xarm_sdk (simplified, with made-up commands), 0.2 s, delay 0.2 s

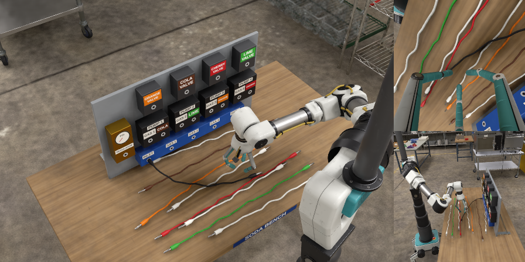R 456 -204 87, 10 -13 -99, 98 -15 12, 40, tips 0 -26 199, 23 13 199, -23 13 200. Base. Camera -214 737 1492, 47 -50 -73, -73 -68 -1
arm.set_servo_cartesian([455.6, -204.4, 86.9, 173.1, 6.6, 80.6])
arm.set_gripper_position(192)
arm.move_thumb(0.0, -26.3, 199.4)
arm.move_index(22.5, 13.2, 199.2)
arm.move_middle(-22.8, 12.9, 199.7)
base.move(0.0, 0.0, 0.0)

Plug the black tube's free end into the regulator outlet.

arm.set_servo_cartesian([430.4, -244.7, 46.8, 180.4, 0.2, 70.7])
arm.set_gripper_position(194)
arm.move_thumb(0.0, -25.9, 199.4)
arm.move_index(22.8, 13.9, 199.2)
arm.move_middle(-22.8, 12.8, 199.7)
